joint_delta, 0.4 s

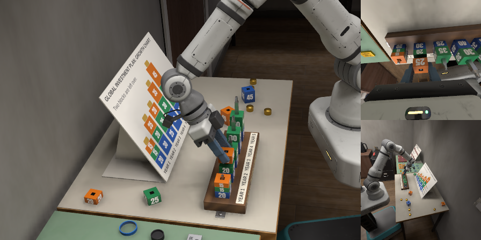R joints -15 32 103 17 71 24, 466 174 112, -48 16 -86, -31 -95 0, 35. Torso joints 454. Base. Camera 594 1162 861, -2 -84 -54, -99 8 -8

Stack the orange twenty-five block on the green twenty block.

R501512506502480492511 B500500500
